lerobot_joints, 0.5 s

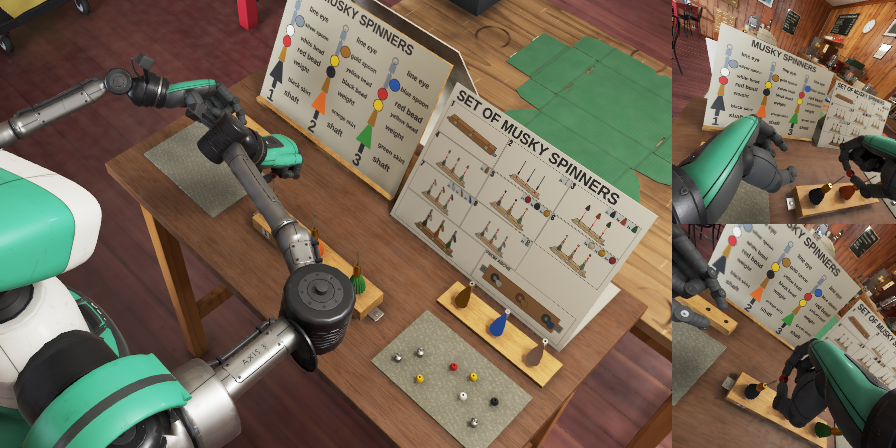R joints 86 5 -85 84 -134 85 -102, 521 113 159, 0 0 -100, 100 0 0, 3, tips 18 34 106, 19 58 107, 6 44 64, -10 42 57, -22 41 52. L joints 17 60 -12 99 101 -41 27, 542 257 178, 12 -86 -50, -99 -13 -1, 14, tips 15 -27 124, 15 -68 126, 6 -43 74, -10 -40 66, -21 -39 60. Torso joints 311. Base. Camera -10 -590 1181, 42 43 -80, 72 -69 1
{"right_j1.pos": 86.1, "right_j2.pos": 5.0, "right_j3.pos": -85.0, "right_j4.pos": 83.5, "right_j5.pos": -134.2, "right_j6.pos": 85.4, "right_j7.pos": -101.7, "right_grip.pos": 3, "right_thumb_x.pos": 18.1, "right_thumb_y.pos": 33.5, "right_thumb_z.pos": 106.4, "right_index_x.pos": 19.2, "right_index_y.pos": 57.7, "right_index_z.pos": 106.9, "right_middle_x.pos": 6.3, "right_middle_y.pos": 44.5, "right_middle_z.pos": 64.0, "right_ring_x.pos": -9.6, "right_ring_y.pos": 42.3, "right_ring_z.pos": 57.3, "right_little_x.pos": -21.7, "right_little_y.pos": 41.0, "right_little_z.pos": 51.9, "left_j1.pos": 16.7, "left_j2.pos": 60.0, "left_j3.pos": -11.5, "left_j4.pos": 99.4, "left_j5.pos": 101.2, "left_j6.pos": -41.0, "left_j7.pos": 26.8, "left_grip.pos": 15, "left_thumb_x.pos": 14.7, "left_thumb_y.pos": -26.5, "left_thumb_z.pos": 124.2, "left_index_x.pos": 15.0, "left_index_y.pos": -67.8, "left_index_z.pos": 125.6, "left_middle_x.pos": 6.3, "left_middle_y.pos": -43.4, "left_middle_z.pos": 74.4, "left_ring_x.pos": -9.9, "left_ring_y.pos": -39.9, "left_ring_z.pos": 65.7, "left_little_x.pos": -21.3, "left_little_y.pos": -38.9, "left_little_z.pos": 59.7, "t1.pos": 311.4, "forward.pos": 0.0, "left.pos": 0.0, "turn_left.pos": 0.0}

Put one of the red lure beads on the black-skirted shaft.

{"right_j1.pos": 85.3, "right_j2.pos": 4.6, "right_j3.pos": -85.8, "right_j4.pos": 82.9, "right_j5.pos": -134.9, "right_j6.pos": 84.5, "right_j7.pos": -101.2, "right_grip.pos": 0, "right_thumb_x.pos": 18.7, "right_thumb_y.pos": 36.2, "right_thumb_z.pos": 105.7, "right_index_x.pos": 19.8, "right_index_y.pos": 54.2, "right_index_z.pos": 104.8, "right_middle_x.pos": 6.3, "right_middle_y.pos": 44.6, "right_middle_z.pos": 64.1, "right_ring_x.pos": -9.7, "right_ring_y.pos": 42.5, "right_ring_z.pos": 57.2, "right_little_x.pos": -21.1, "right_little_y.pos": 40.2, "right_little_z.pos": 52.5, "left_j1.pos": 16.7, "left_j2.pos": 60.0, "left_j3.pos": -11.5, "left_j4.pos": 99.4, "left_j5.pos": 101.2, "left_j6.pos": -40.9, "left_j7.pos": 26.8, "left_grip.pos": 15, "left_thumb_x.pos": 14.8, "left_thumb_y.pos": -26.5, "left_thumb_z.pos": 124.3, "left_index_x.pos": 14.6, "left_index_y.pos": -66.8, "left_index_z.pos": 125.5, "left_middle_x.pos": 6.2, "left_middle_y.pos": -43.4, "left_middle_z.pos": 74.1, "left_ring_x.pos": -10.0, "left_ring_y.pos": -40.0, "left_ring_z.pos": 65.5, "left_little_x.pos": -21.4, "left_little_y.pos": -39.3, "left_little_z.pos": 59.3, "t1.pos": 311.4, "forward.pos": 0.0, "left.pos": 0.1, "turn_left.pos": 0.0}
